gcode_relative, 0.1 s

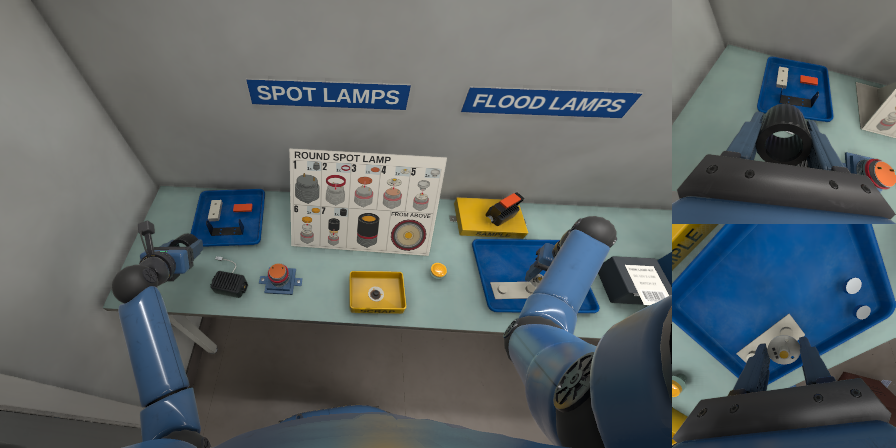R 410 -599 74, 0 0 -100, -55 -84 0, 43. L 583 315 156, 76 -9 -64, -12 -99 0, 58. Base. Camera 102 -10 887, 56 -7 -82, -13 -99 0

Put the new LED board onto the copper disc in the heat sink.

T1 G91 G1 X3.4 Y23.4 Z9.3 A-0.1 B-0.1 C3.8 S40.8
T2 G91 G1 X0.0 Y0.0 Z0.0 A0.0 B0.0 C0.0 S48.0
